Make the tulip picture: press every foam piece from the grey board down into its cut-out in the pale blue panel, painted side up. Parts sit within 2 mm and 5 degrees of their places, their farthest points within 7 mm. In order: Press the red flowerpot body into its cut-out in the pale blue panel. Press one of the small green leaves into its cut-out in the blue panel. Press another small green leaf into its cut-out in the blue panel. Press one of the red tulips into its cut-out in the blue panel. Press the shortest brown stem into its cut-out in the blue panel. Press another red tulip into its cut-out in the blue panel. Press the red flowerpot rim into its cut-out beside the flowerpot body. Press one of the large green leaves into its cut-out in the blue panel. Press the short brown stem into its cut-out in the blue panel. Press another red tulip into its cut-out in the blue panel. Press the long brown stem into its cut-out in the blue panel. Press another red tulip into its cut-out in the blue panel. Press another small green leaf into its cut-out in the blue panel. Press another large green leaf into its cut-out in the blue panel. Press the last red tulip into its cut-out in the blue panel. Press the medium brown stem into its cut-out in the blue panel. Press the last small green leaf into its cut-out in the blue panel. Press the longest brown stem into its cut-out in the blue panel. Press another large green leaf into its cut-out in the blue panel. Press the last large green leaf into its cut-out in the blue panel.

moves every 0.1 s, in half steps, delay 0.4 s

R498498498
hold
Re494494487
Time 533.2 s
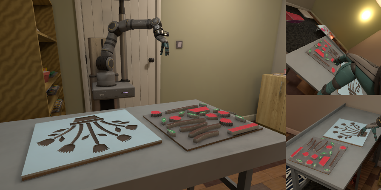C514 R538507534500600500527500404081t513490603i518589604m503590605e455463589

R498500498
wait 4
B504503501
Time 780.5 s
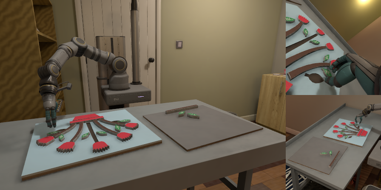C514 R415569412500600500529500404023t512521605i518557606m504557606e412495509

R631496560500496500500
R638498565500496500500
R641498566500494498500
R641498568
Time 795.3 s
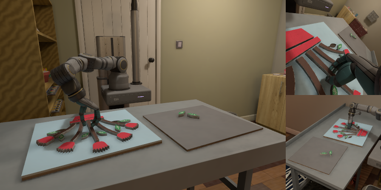C514 R448572414480598492590522538018t513524604i518555606m504555605e430515483

R496524497e498520500
Ri499503501m500500501
R496514497
R496502497i500505501
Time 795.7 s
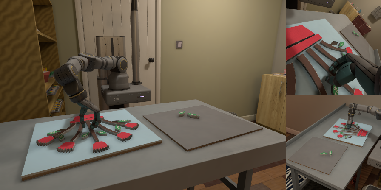C514 R448574414479597490590524538017t513524604i518553605m504555605e430516483

R498488498i500506501
R498476498m500502501
R500466500i500505501
R500460502i500500501
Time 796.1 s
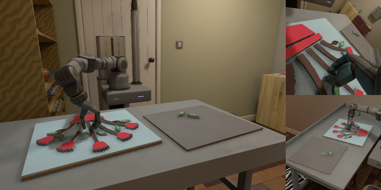C514 R448575414479597491590523538016t513524604i517552604m504553605e430517483

R502468502i500498500m500500499
R502480500
Ri500498499
hold
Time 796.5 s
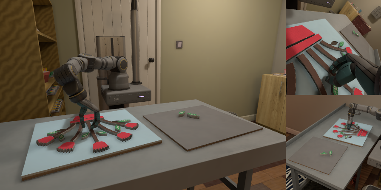C514 R448572413478597490590524538020t513524604i518558606m504555606e430515483

hold
hold
R513500505500498500500t500493500i500507500m500506500
R532498511500496498500t500490500i500510500m500510500
